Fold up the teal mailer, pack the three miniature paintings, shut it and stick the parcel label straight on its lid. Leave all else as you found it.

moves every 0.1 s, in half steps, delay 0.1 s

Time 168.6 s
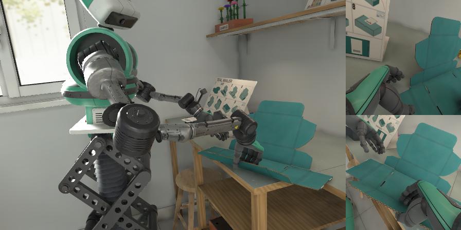C513 R548600457474595518571506570025t514521624i521562625m504559625r488565622l472557609e474539389 L542592519519567428420468449070t515497624i520412626m504410625r487408622l472411609e454546603

R498526501 L507524497510512504500t500495500i501503500m500505500r500510500l500505500
R498520501r500501500 L506516498t500495500i500503500m500505500r500505500l500502500
R497518499r499502501 Lt500495500m500502500r500503500
Rr499503502 L502504499i500502500r500501500
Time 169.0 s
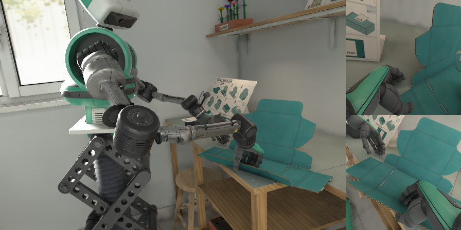C513 R549602457476595518571505570026t514519624i521562625m504558625r488563620l472557609e474540389 L543595518514570430418469452057t515490624i521418626m504418625r487417622l472416609e457546601

R497516497r499504502 Lt500487499i500507499m500504499
Lt500498500i500501500m500501500
Lt500502500m500499500
Li500497500
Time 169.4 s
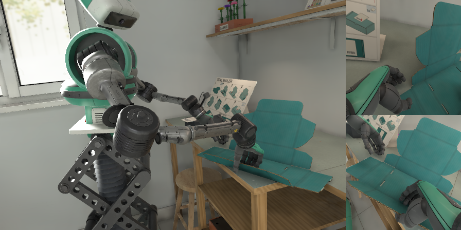C513 R549602457476595518571505570026t514519624i521562625m504558625r488563620l472557609e474540389 L543595519514570430418469452050t515485624i521420626m504420625r487418622l472416609e457546601

L504500498m500499500
L504502498
L504502498
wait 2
L519504477499488498500e514518477
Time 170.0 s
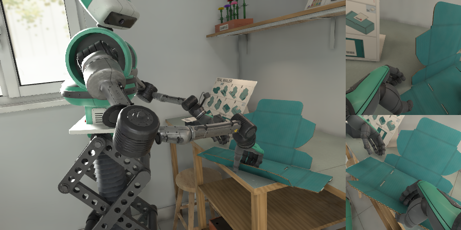C513 R549602457476595518571505570026t514519624i521562625m504558625r488563620l472557609e474540389 L543596518514570430418469452054t515488624i521419625m504419625r487418622l472416609e457546601

L534508456497476497500e524538447
L543510441494468496500e526550427
L539510443496470495500t500497500i500503500m500503500r500503500l499502500e522544424
L519506451508482494500t500493500m500502500e519530440
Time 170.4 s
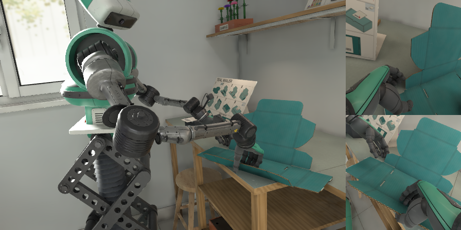C513 R549602457476595518571505570026t514519624i521562625m504558625r488563620l472557609e474540389 L549596511527568432426469440054t515488624i521419625m504419625r487418622l474417609e461554590

L495500461522498491500t501484498i500508499m500504499r500505500l498504500e517516463
L481492469530508490500t502473494i500514498m500507498
L477486471532510489500t502474493i500515498m500508499r500504500l499505500
L485486469533506491500t501482494i499513498m500506499r500503500
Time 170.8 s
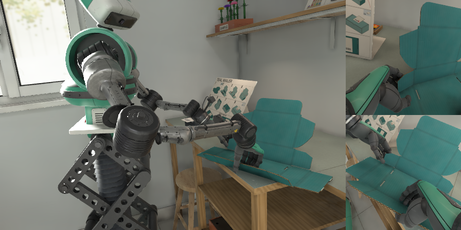C513 R549602457476595518571505570026t514519624i521562625m504558625r488563619l472557609e474540389 L548596504532576443425484436024t517466621i521428624m504425624r488423622l473421609e464556583

L495488467531502491500t500492498i500511498m500507500r500503500l500503500
L505490465531498491500t498521507i500497502m500501502r500504500l500504500
L511490463529494492500t497519507i501495502m500499502l500503500
L518492460531492491500t497508503i501498501m500498501r500507500l500506500
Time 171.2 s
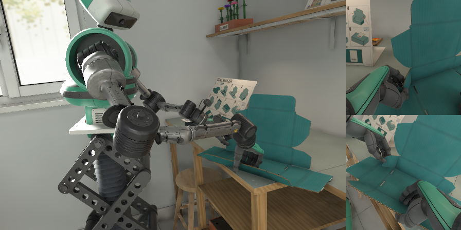C513 R549602457476595518571505570026t514519624i521562625m504558625r488563619l472557609e474540389 L547594499537584461425502434021t517467623i520431625m504431625r488428622l473426609e470558574

L524496460535488490500t499502501i501503500m500503500r500504500l500504500
L536502457539482484500m500503500l500502500e544488402
L546508455541474479500t500502500i500504499
L555520464539470473500e535474375
